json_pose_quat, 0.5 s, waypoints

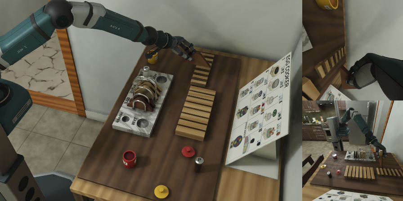R 561 -620 166, -5 -79 -61, 100 -3 -4, 9, tips 15 34 124, 21 59 126, 4 59 126. Base. Camera -528 -807 1066, 64 22 -73, 32 -95 0
{"arm": {"position": [0.561, -0.620, 0.166], "rotation": [0.294, 0.640, 0.630, -0.328], "gripper": 0.009, "thumb": [0.015, 0.034, 0.124], "index": [0.021, 0.059, 0.126], "middle": [0.004, 0.059, 0.126]}, "base": [0.000, 0.000, 0.000]}

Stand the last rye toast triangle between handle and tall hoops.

{"arm": {"position": [0.508, -0.558, 0.223], "rotation": [0.295, 0.639, 0.630, -0.329], "gripper": 0.000, "thumb": [0.016, 0.039, 0.123], "index": [0.021, 0.056, 0.125], "middle": [0.004, 0.058, 0.125]}}
